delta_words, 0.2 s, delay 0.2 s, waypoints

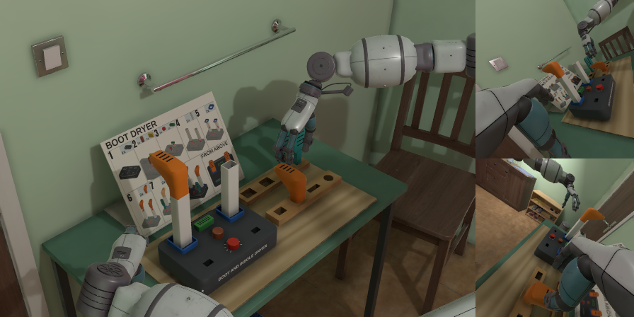R 170 982 1428, 1 100 -2, -70 -1 -71, 60, tips 21 18 153, 29 98 154, 6 98 155. L -220 970 945, 0 91 42, 0 42 -91, 119, tips 22 14 152, 30 -130 154, 6 -130 154. Base. Camera 1183, 0 58 82, 100 0 0

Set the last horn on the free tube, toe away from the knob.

R right 5 down 67 away 4 ccw 1 open 1t500500500i500499500m499500500 L down 1 B500500500
